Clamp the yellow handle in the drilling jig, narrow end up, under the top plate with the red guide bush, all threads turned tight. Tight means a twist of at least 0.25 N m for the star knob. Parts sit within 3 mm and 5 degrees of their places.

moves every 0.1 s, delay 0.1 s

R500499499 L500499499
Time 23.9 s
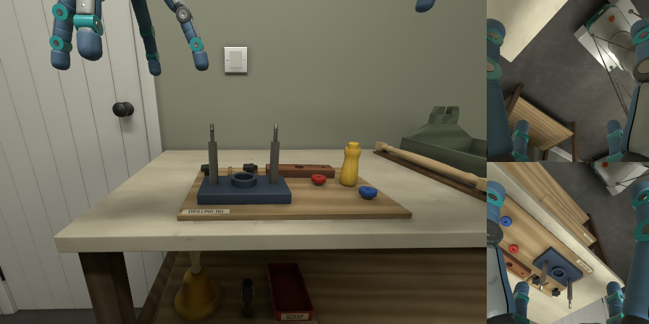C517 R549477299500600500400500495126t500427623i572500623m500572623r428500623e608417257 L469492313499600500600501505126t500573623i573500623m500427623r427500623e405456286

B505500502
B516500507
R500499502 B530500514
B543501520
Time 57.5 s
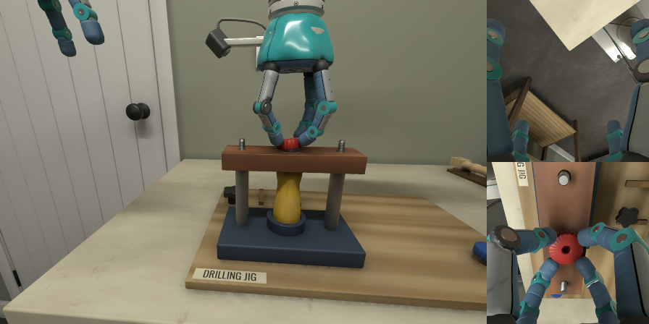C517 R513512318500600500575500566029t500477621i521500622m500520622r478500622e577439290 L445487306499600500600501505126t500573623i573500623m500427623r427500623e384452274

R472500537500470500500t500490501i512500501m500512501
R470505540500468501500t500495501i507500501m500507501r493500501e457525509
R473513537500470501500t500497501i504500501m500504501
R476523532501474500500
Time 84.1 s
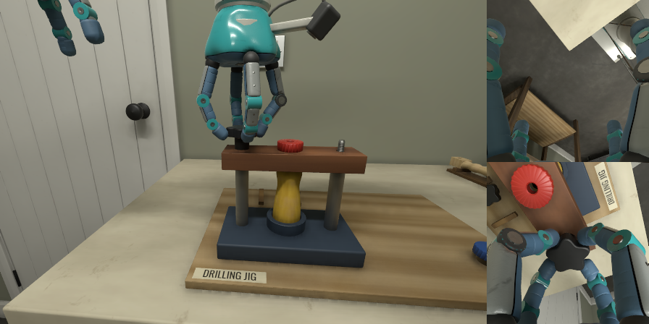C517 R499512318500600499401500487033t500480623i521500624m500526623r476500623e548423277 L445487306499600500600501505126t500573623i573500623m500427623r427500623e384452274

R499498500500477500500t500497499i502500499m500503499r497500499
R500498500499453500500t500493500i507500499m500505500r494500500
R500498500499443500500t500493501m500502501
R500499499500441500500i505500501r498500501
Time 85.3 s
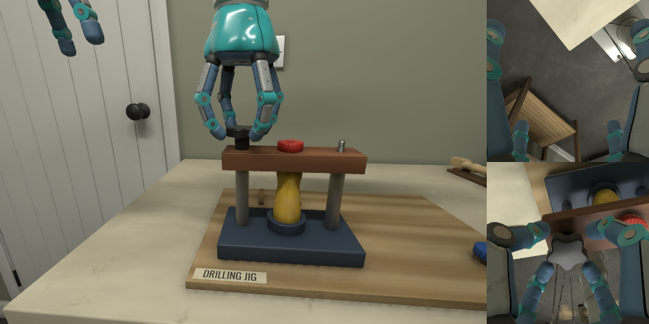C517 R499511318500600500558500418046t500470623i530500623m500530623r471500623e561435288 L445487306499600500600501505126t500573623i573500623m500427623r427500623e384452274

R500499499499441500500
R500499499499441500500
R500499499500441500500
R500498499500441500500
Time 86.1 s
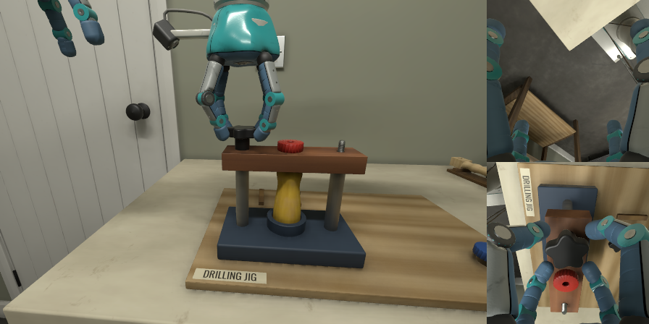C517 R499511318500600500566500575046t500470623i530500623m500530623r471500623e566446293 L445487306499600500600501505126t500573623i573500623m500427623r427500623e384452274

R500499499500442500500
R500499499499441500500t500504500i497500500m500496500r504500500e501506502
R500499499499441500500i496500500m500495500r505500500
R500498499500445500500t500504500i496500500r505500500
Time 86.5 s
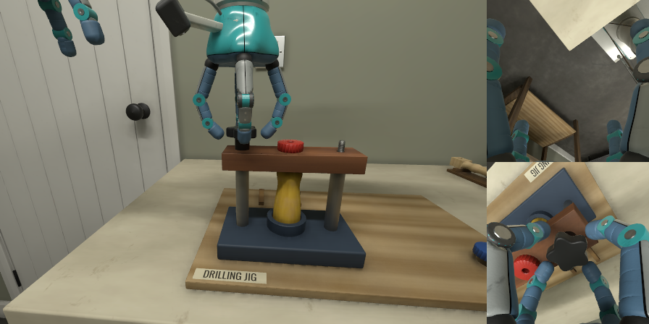C517 R499512318500600500483500599045t500471623i530500623m500529623r471500623e567450295 L445487306499600500600501505126t500573623i573500623m500427623r427500623e384452274

R500499498500465500500t500504500i496500500m500495500r505500500
Rt500504500i496500500m500495500r505500500
Rt500504500i496500500m500498500r500500499
Rt500499500i496500500m500500499r500500499
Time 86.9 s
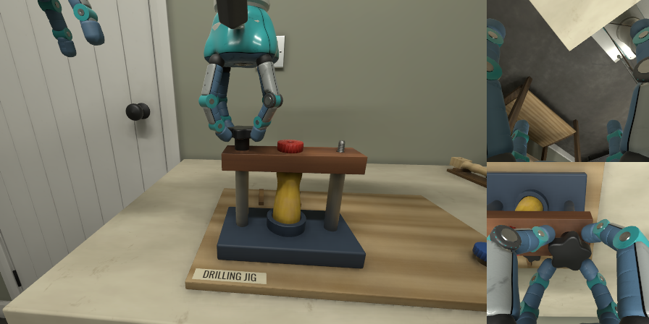C517 R499512318500600500436500577035t500476623i525500623m500525623r475500624e568452296 L445487306499600500600501505126t500573623i573500623m500427623r427500623e384452274

R500499499500503500500t500499500i495500500m500500499
R500499499500521500500t500506497i492500497m500489496r511500496
R501499499501541500500t500519492i476500487m500473487r527500487
R501499499501550499500t500528484i465500474m500461474r539500474
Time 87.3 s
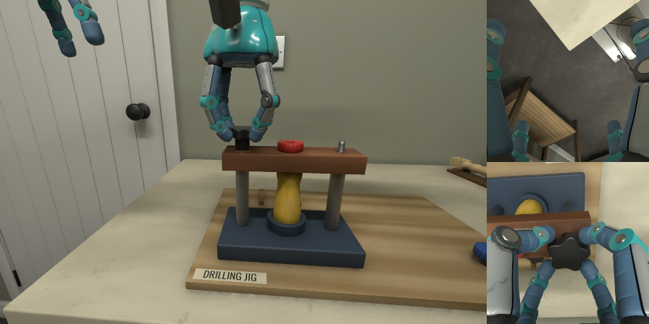C517 R499512318500600500447500585035t500476623i522500623m500525623r474500623e567452295 L445487306499600500600501505126t500573623i573500623m500427623r427500623e384452274

R501498499500551500500i465500475r539500474
R501498499501551500500t500527483i463500472m500460470r541500470e499489496
R502497499501552500500t500526483i464500473
R502497499501552500500
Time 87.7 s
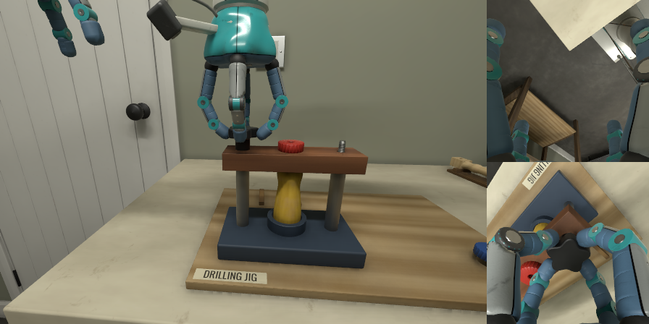C517 R499512318500600500519500598029t500480622i520500622m500523622r476500622e567449294 L445487306499600500600501505126t500573623i573500623m500427623r427500623e384452273

R502497499500551500500
R502497499501551500500
R502497499501552500500e497488495
R502497498501552500500
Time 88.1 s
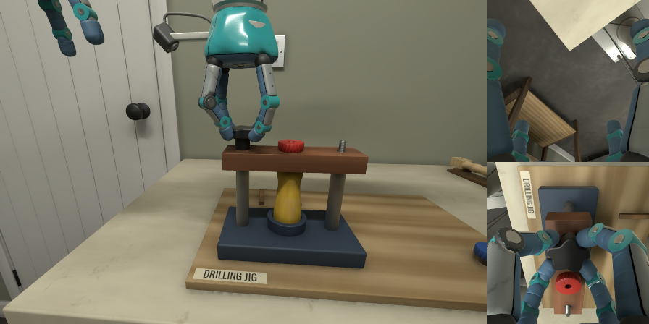C517 R499512318500600500583500556029t500480622i520500622m500523622r476500622e565445293 L445487306499600500600501505126t500573623i573500623m500427623r427500623e384452273

R502497498501551500500
R501497498501551500500
R501497498501551500500
R501497498501551500500e494486493
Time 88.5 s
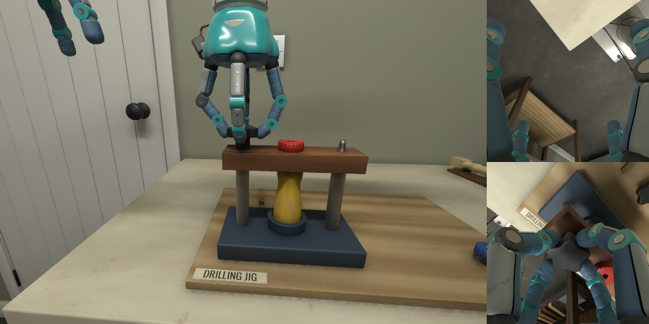C517 R499512318500600500598500482029t500480622i520500622m500523622r476500622e564440291 L445487306499600500600501505126t500573623i573500623m500427623r427500623e384452273

R500497498501552500500
R500497498501551500500
R500497498501551500500i465501474m500460470r541501470
R499497498500551500500
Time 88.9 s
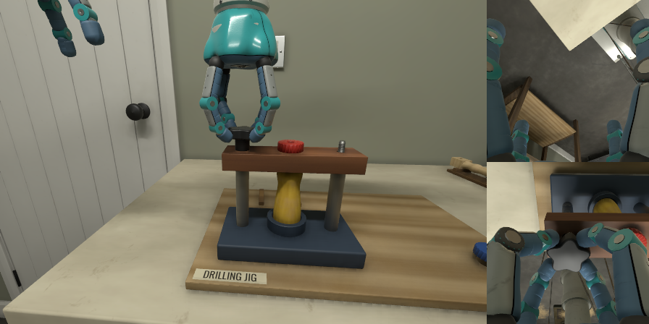C517 R499512318500600500558500418029t500480622i520500622m500523622r476500622e561436288 L445487306499600500600501505126t500573623i573500623m500427623r427500623e384452273

R499497498500551500500t500523486i468501478m500462474r538501474
R499496499501552500500t500526483i465501474m500460470r541501470e488486490
R499496499501551500500i465501474r541501470
R499496499501551500500i465501474r541501470
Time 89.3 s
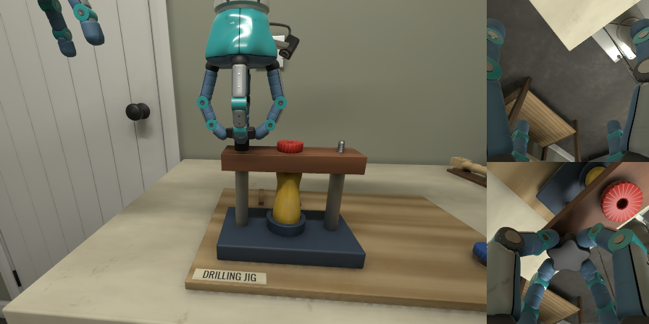C517 R499513318500600499484499401029t500480622i520500622m500523622r476500622e557431285 L445487306499600500600501505126t500573623i573500623m500427623r427500623e384452273

R499496499501551500500i465501474r541501470
R498496500501551500500i465501475r541501470
R498496500500548500500i465502474r541501469
R499496501500531500500i465502474r541502469
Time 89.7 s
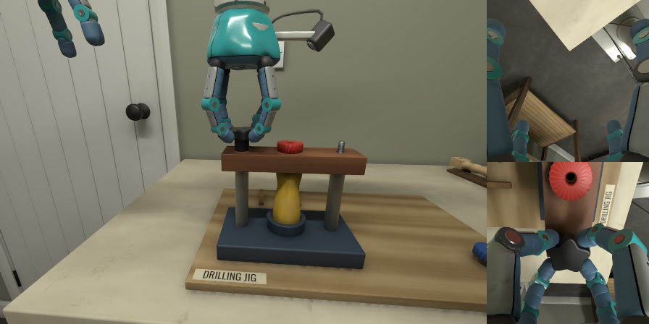C517 R499513318500600500420500440029t500480622i520500622m500523622r476500622e553426281 L445487306499600500600501505126t500573623i573500623m500427623r427500623e384452274

R499496501i465502474r541502469
R499496501501503500500i465502474r541502470
Ri465502474r541502469
Ri465502475r541502470
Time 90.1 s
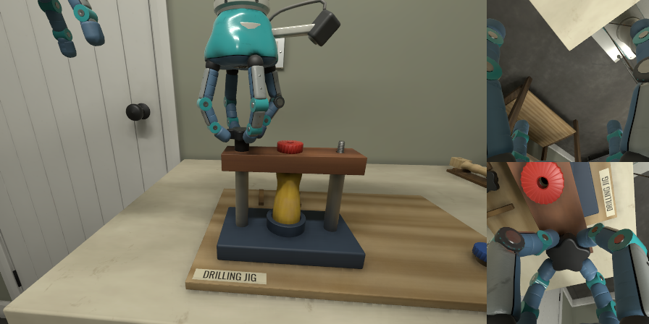C517 R499513317500600500407500463029t500480622i520500622m500523622r476500622e551425279 L445487306499600500600501505126t500573623i573500623m500427623r427500623e384452274

Rt500520489i472502483m500467480r534502480
Rt500507497i489501496m500487495r513501495
Rt500499500i501500500m500501500r499500500
Rt500498500i502500500m500502500r498500500
Rt500497500i503500500m500503500r497500500
R499498500500501500500t500497499i503500499m500503499r497500499
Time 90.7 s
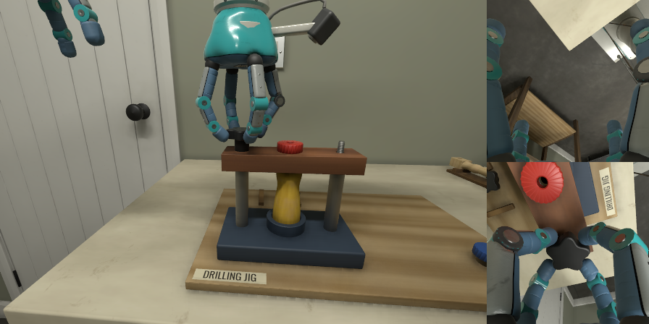C517 R499512318500600500407500463035t500477622i523500623m500526623r474500623e551425279 L445487306499600500600501505126t500573623i573500623m500427623r427500623e384452274

Rt500495500i505500499m500503499r497500500
Rt500495501i506500500m500503500
R501496499500499500500i504500500
R502482500500497500500i502500501
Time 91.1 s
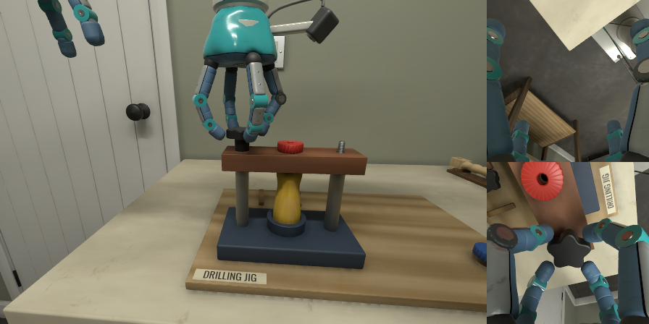C517 R499512318500600500407500464042t500473622i528500622m500529622r471500623e551425279 L445487306499600500600501505126t500573623i573500623m500427623r427500623e384452274

R503470502500491500500t500495500i505500500m500505500r495500500
R507475506500477500500t500494500r494500500
R512488512500464500500i505500500
R514499515499458500500
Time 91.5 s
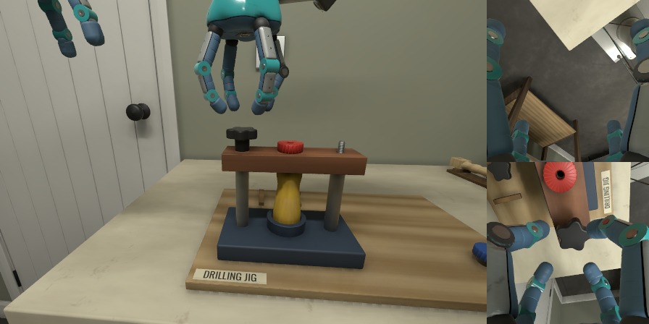C517 R501503320500600500414500448051t500468623i532500623m500532623r468500623e555423279 L445487306499600500600501505126t500573623i573500623m500427623r427500623e384452274

R514504515499457500500
R513505514500457500500e513514511
R513505513501456500500
R513505513500456500500
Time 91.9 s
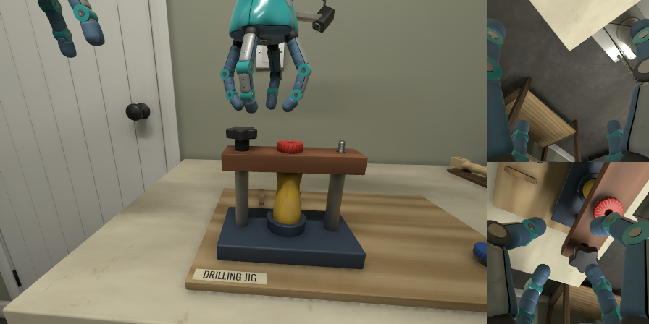C517 R507505326500600499463499407055t500465623i535500623m500534623r465500623e562429284 L445487306499600500600501505126t500573623i573500623m500427623r427500623e384452274

R514505514500456499500
R514505515500457500500
R513505514500457500500
R513506513500456500500
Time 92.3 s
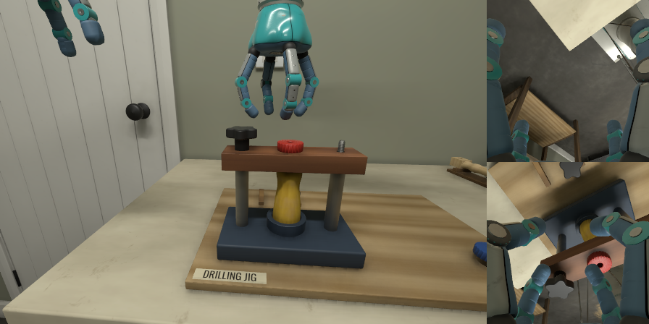C517 R513507333500600500528500404055t500465623i535500623m500534623r465500623e568436289 L445487306499600500600501505126t500573623i573500623m500427623r427500623e384452273

R513508514500456500500
R514517514500457500500e507518508
R513528513500460500500e505520508
R509541510500469500500
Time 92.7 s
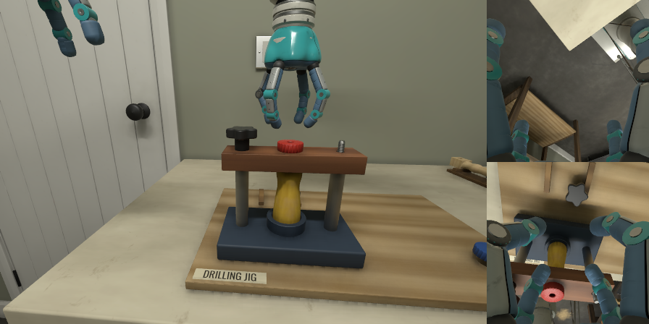C517 R519512340500600500581500441055t500465623i535500623m500534623r465500623e572444292 L445487306499600500600501505126t500573623i573500623m500427623r427500623e384452274

R506548506500480500500
R503543503500490500500
R501532501
R500518499501499500500
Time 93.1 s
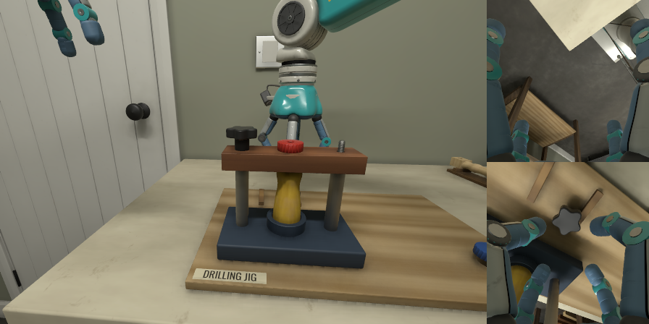C517 R522532343500600499596500472055t500465623i535500623m500534623r465500623e572455296 L445487306499600500600501505126t500573623i573500623m500427623r427500623e384452273

hold
hold
hold
hold
R499509499t500504500i496500500m500497500r504500500
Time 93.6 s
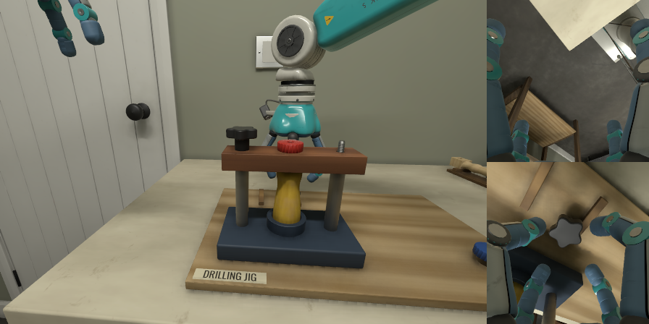C517 R522537343500600500596500472055t500465623i535500623m500534623r465500623e572458297 L445487306499600500600501505126t500573623i573500623m500427623r427500623e384452274

R499520499t500505500m500496500
R500522499i496500500r504500500
R500517499t500505500i496500500m500496500r504500500
R500509499t500505500i496500500m500496500r504500500
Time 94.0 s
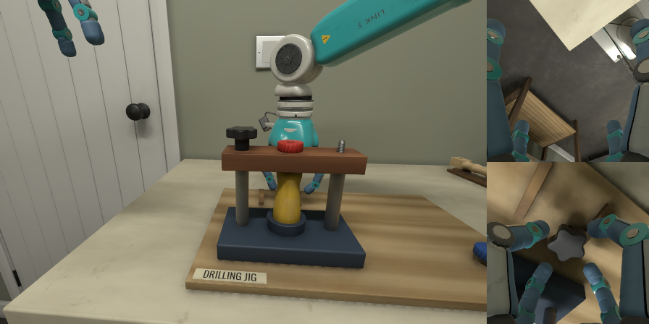C517 R522544343500600500596500472048t500470623i532500623m500531623r469500623e571462298 L445487306499600500600501505126t500573623i573500623m500427623r427500623e384452274

R500502499i496500500m500496500r504500500
Rt500501500i498500500m500499500r502500500
Rt500506498i491500498m500492498r509500498
Rt500504500i496500500m500496500r504500500
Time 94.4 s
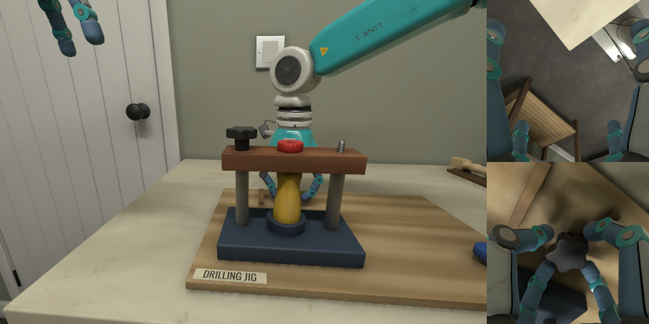C517 R521547343500600500596500472040t500474623i528500623m500527623r473500623e571464298 L445487306499600500600501505126t500573623i573500623m500427623r427500623e384452274

Ri496500501m500497501r504500501
Rt500501500i497500500m500498500r502500500
Rt500507497i487500495m500487495r512500495
Rt500514493i479500489m500479489r521500489
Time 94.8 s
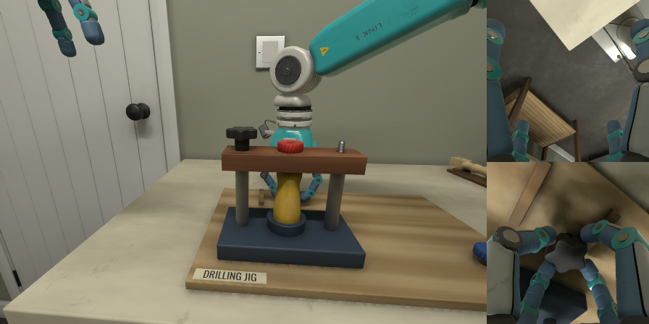C517 R521546343500600500596500472035t500477623i524500623m500525623r476500623e571464298 L445487306499600500600501505126t500573623i573500623m500427623r427500623e384452274

Rt500515492i477500488m500477488r522500488
Rt500514493m500478489r521500489
Rr520500490
hold
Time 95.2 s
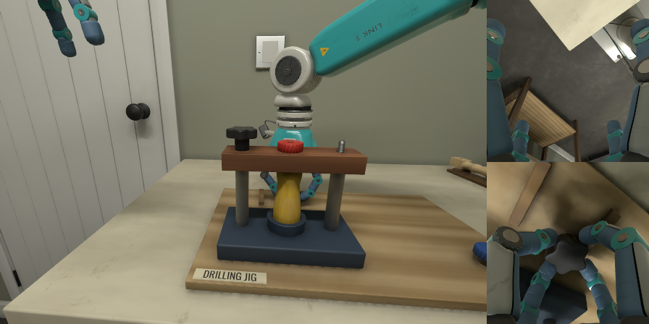C517 R522547343500600500596500472031t500479622i523500622m500524622r478500622e571464298 L445487306499600500600501505126t500573623i573500623m500427623r427500623e384452274

hold
R500483499
R500467498500499500500
R501455496500494500500
R502450493500486500500
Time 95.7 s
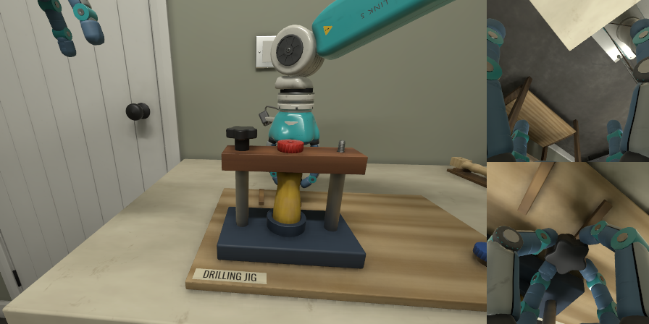C517 R522538342500600500597500474031t500479622i523500622m500524622r478500622e572460297 L445487306499600500600501505126t500573623i573500623m500427623r427500623e384452274

R503453489500475500500
R504461485499466500500
R505472483499461500500e514485493
R505482483499459500500e513489494
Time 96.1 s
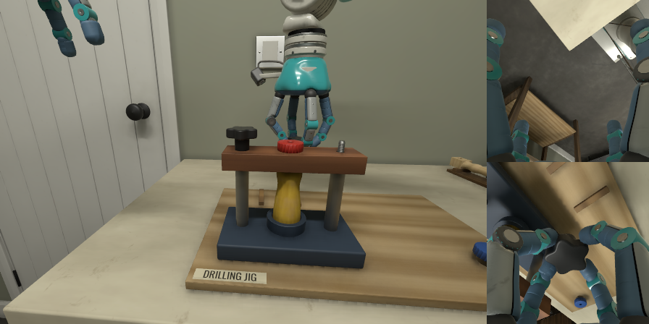C517 R523519338500600500599500516031t500479622i523500622m500524622r478500622e578450294 L445487306499600500600501505126t500573623i573500623m500427623r427500623e384452274

R505487483499459500500
R505489483500459500500
R505489483500458500500
R505489483499459500500
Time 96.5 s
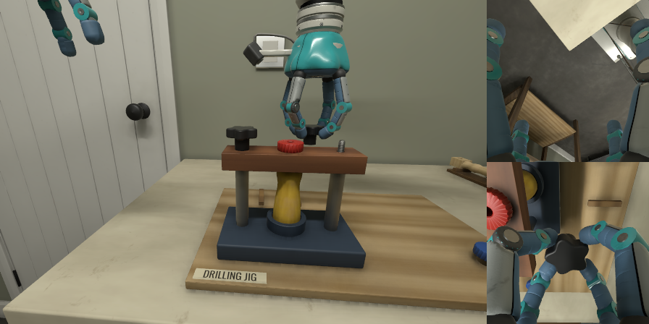C517 R525514330500600500570500571031t500479622i523500622m500524622r478500622e584446292 L445487306499600500600501505126t500573623i573500623m500427623r427500623e384452274

R505489483499459500500
R505489483500459500500e512496495
R505488483500459500500e510495495
R505488483499458500500e511497495
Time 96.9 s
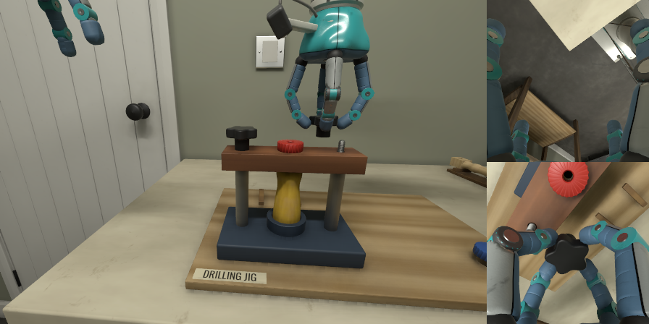C517 R527509323500600500515500599031t500479622i523500622m500524622r478500622e590446290 L445487306499600500600501505126t500573623i573500623m500427623r427500623e384452274

R505489483499459500500
R505489483500460500500
R504491486500466500500
R503492489499475500500t500513494i478501488m501478489r520501491
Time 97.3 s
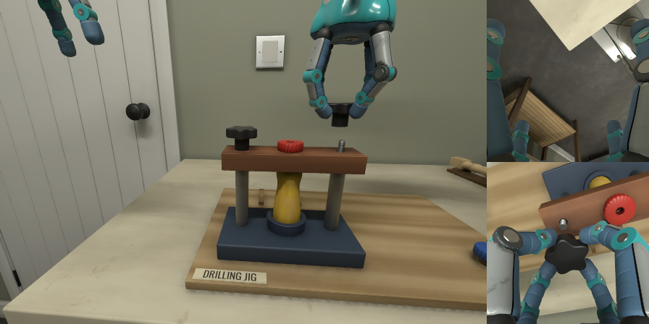C517 R529505316500600500455500590031t500479622i523500622m500524622r478500622e595445288 L445487306499600500600501505126t500573623i573500623m500427623r427500623e384452274

R502495494499486500500i478501488m501478489r520501491
Ri478501488m501478489r520501491
Ri478501489m501478489r520501490
Ri478501489m501478489r520501490
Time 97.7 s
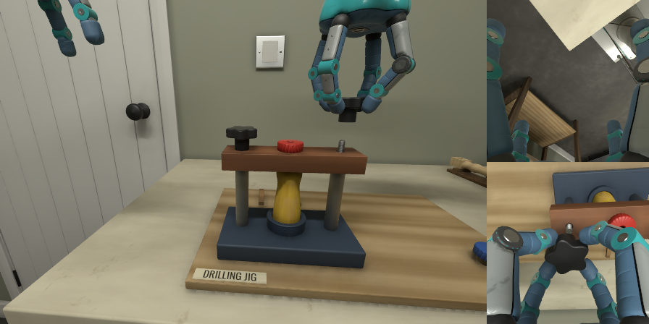C517 R530504314500600500440500580032t500479622i523500622m500524622r478500622e597445287 L445487306499600500600501505126t500573623i573500623m500427623r427500623e384452274

R499499499i478501489m501478489r520501490
R499503499500498500500i478501489m501478489r520501490
R500507500500495500500i478501489m501478489r520501490
R500508500500493500500i478502489m501478489r520502490
R499508500501493500500i478502489m501478489r520502490
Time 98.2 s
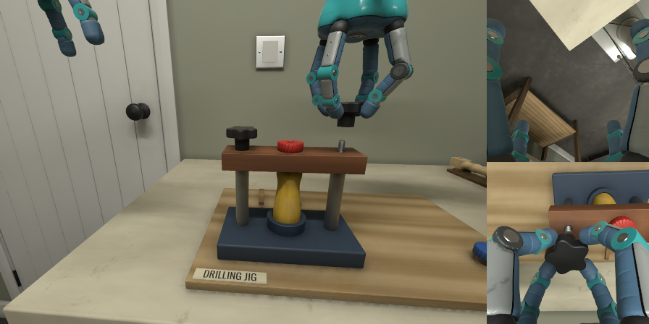C517 R530505315500600499437500578032t500479622i523500622m500524622r478500622e597446288 L445487306499600500600501505126t500573623i573500623m500427623r427500623e384452274

R499508499501495500500i478502489m501478489r520502490
R500508499i478502489m501478489r520502490
R501508500500499500500i478502488m501478488r520502490
R500507499t500512494i478502488m501478488r520502490
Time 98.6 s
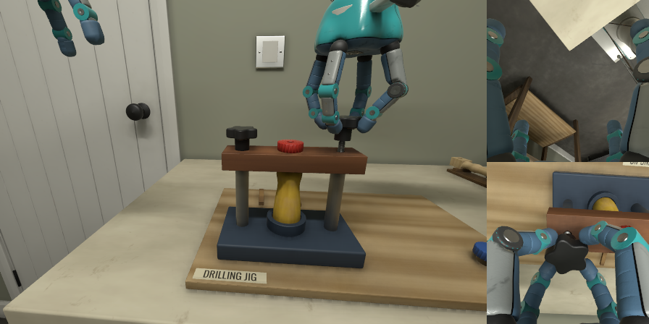C517 R530510315500600500432500573032t500479622i523500622m500524622r478500622e596449289 L445487306499600500600501505126t500573623i573500623m500427623r427500623e384452274

R500504499i478502489m501478489r520502491
Ri478502489m501478489r520502490
Ri478502489m501478489r520502490
Ri478502489m501478489r520502490
R500500499500504500500t500512495i479502490m501480491r519502491e499496499
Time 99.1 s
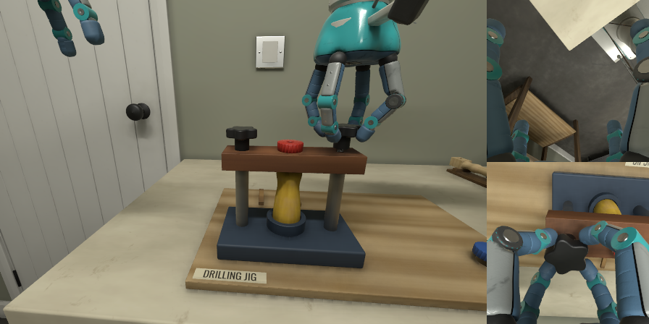C517 R530512315500600500431500573032t500478622i523500622m500524622r478500622e597450289 L445487306499600500600501505126t500573623i573500623m500427623r427500623e384452274

R500499499500525500500t500511496i481502491m501481492r517502493
R500499499500548499500t500510496i482502492m501483493r516502493
R500499500500557499500t500509496i483502492m501483492r515502493
R501499500501559500500i484502493m501484493r514502494e497490497
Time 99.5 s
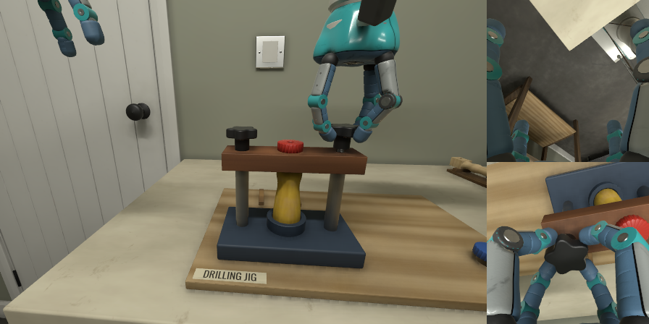C517 R530512315500600500462500593032t500478622i523500622m500524622r478500622e596448288 L445487306499600500600501505126t500573623i573500623m500427623r427500623e384452274

R501499499501559500500t500508496i484502493m501484493r514502494
R501499499501560500500i485502493m501485493r513502494
R501499499501560500500t500508497i485502493m501485494r513502494e496490497
R501499499501559500500i485502494m501485494r513502495
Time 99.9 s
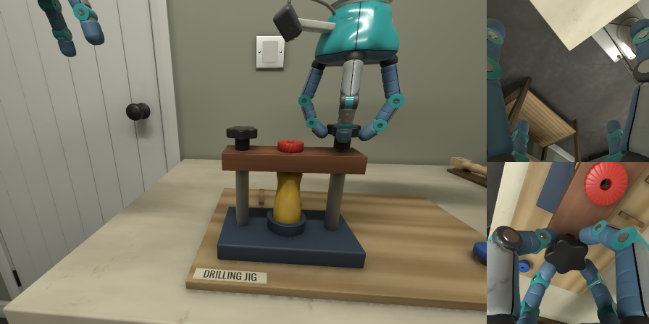C517 R530512315500600500549500587032t500478622i523500622m500524622r478500622e595444287 L445487306499600500600501505126t500573623i573500623m500427623r427500623e384452274

R501499499500559500500t500508497i485502493m501485494r513502495
R501499499500559500500i485502493m501485494r512502495e495488496
R501499499501560500500i485502493m501485494r512502495
R501499499501559500500i485502494m501485494r513502495
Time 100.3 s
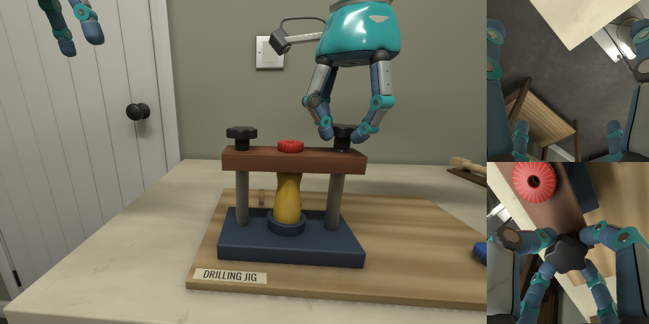C517 R530512315500600500599500516032t500478622i523500622m500524622r478500622e593439286 L445487306499600500600501505126t500573623i573500623m500427623r427500623e384452274

R501499499501559500500i485502494m501485494r513502495
R501499499500559500500i485502494m502485494r512502495e492487495
R501499499500559500500i485502494m502485494r513502495
R500499499501560499500i485502494m502486494r513502495
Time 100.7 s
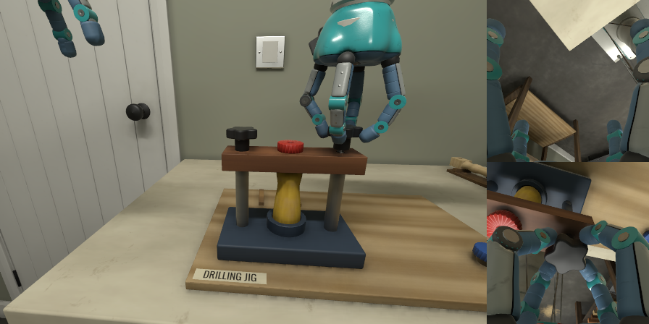C517 R530512315500600500575500433032t500478622i523500622m500524622r477500622e591434284 L445487306499600500600501505126t500573623i573500623m500427623r427500623e384452274

R500499499501559499500i485502494m502485494r513502495
R500499499501559500500i485502494m502485494r513502495e489486493
R500499499501559500500i485502494m502485494r513502495
R500498499501559500500i485502494m502485494r513502495
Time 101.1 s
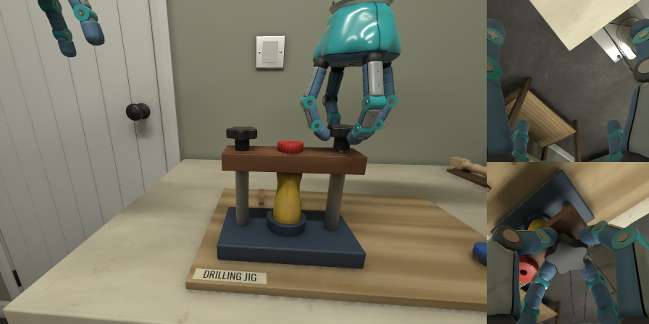C517 R530512315500600500494500400032t500478622i523500622m500524622r478500622e587428281 L445487306499600500600501505126t500573623i573500623m500427623r427500623e384452274

R500498499500559500500i485502494m502485494r512502495
R500499499500559500500t500506498i489502495m501489496r509502496e484485492
R500498500501560500500t500502499i496501499m500496499r503501499
R499498500501555500500t500499500i501500500m500501500r499500500
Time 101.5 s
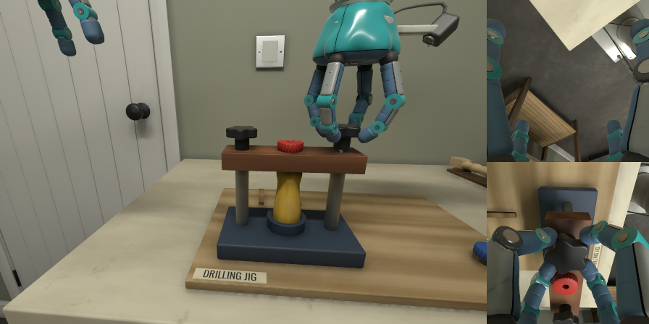C517 R530512314500600499418500442032t500478622i523500622m500524622r477500622e581422278 L445487306499600500600501505126t500573623i573500623m500427623r427500623e384452274

R500498500501534500500t500498500i502500500m500502500r498500500
R500498500500508500500t500497500i503500500m500503500r497500500
R500499499500477500500t500497500r497500500
R500498499500453500500
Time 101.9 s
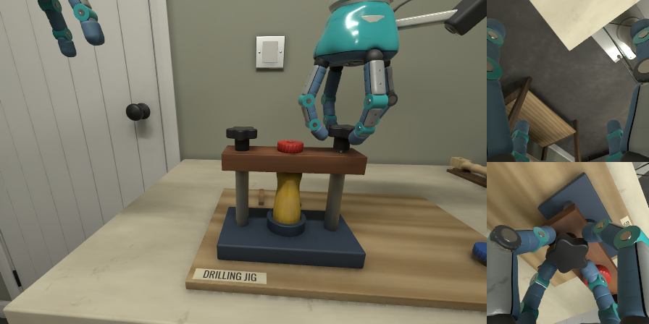C517 R530512315500600500401500490037t500476622i526500623m500526622r476500622e576418275 L445487306499600500600501505126t500573623i573500623m500427623r427500623e384452274

R500498499499443500500t500498500i501500500r498500500
R501498499499441500500t500498500i502500500m500501500r497500500
R500498499500440500500
R500498499500441500500t500498501m500502501r498500501e511512506
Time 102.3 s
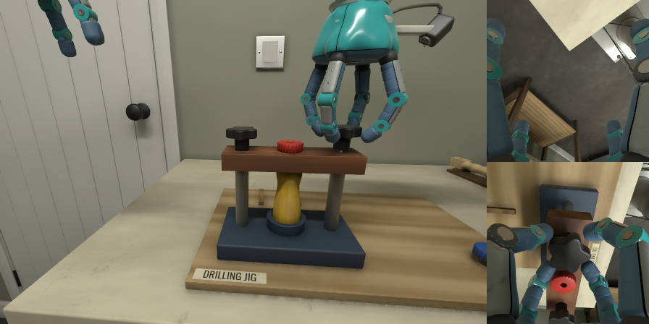C517 R530512315500600500438500422041t500473622i528500623m500528622r473500622e583424279 L445487306499600500600501505126t500573623i573500623m500427623r427500623e384452274

R500498499500441500500
R500498499500441500500
R501498498499441500500
R501498499499441500500e507511505
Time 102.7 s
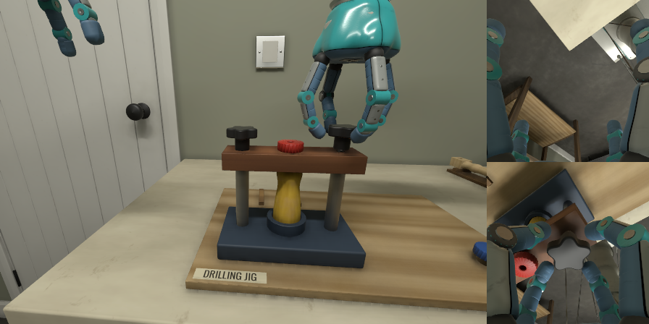C517 R530511315500600500522500403045t500471623i529500623m500529623r471500623e588430282 L445487306499600500600501505126t500573623i573500623m500427623r427500623e384452274

R500498499500441500500
R499498499500441500500
R500499499499441500500
R500499499500441500500e505511504
